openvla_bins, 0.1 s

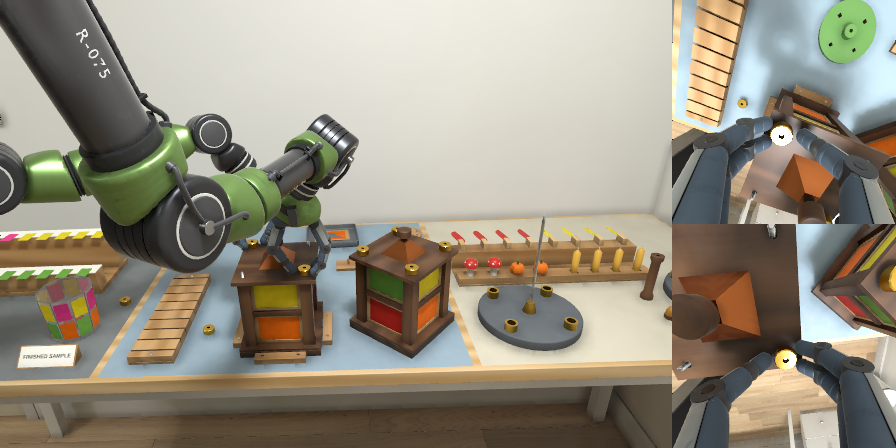R -61 77 868, 9 91 41, 100 -8 -5, 25, tips 0 -22 145, 12 21 146, -12 20 147. L -171 32 976, -1 92 40, 96 -10 27, 26, tips 0 22 145, 12 -21 147, -12 -20 147. Base. Camera 624, -4 -91 -42

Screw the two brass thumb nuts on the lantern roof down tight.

128 128 128 129 130 129 36 128 129 128 128 127 128 128 126 128 128 128 128 128 130 129 36 128 128 128 128 129 128 128 130 128 128 128 128
